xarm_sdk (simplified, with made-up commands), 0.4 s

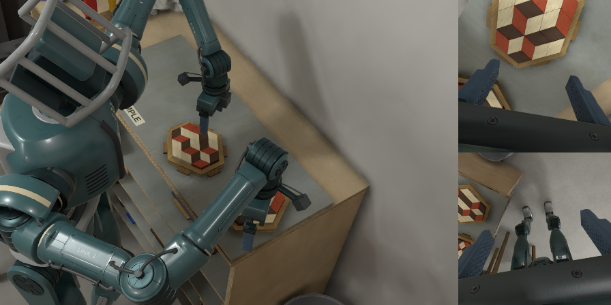R 476 -70 396, 0 0 -100, 0 -100 0, 110. L 270 375 168, 0 2 -100, 16 99 2, 85. Base. Camera 532 -825 1527, -10 63 -77, 96 26 8
right.set_servo_cartesian([476.1, -69.6, 396.3, 180.0, 0.0, 0.0])
right.set_gripper_position(850)
left.set_servo_cartesian([270.0, 375.3, 168.1, 179.1, -0.1, 170.5])
left.set_gripper_position(655)
base.move(0.0, 0.0, 0.0)

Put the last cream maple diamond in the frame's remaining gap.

right.set_servo_cartesian([476.2, -69.4, 396.3, 180.0, 0.0, 0.0])
left.set_servo_cartesian([270.6, 365.2, 168.1, 179.2, 0.0, 170.5])
left.set_gripper_position(783)
base.move(0.0, 0.1, 0.0)
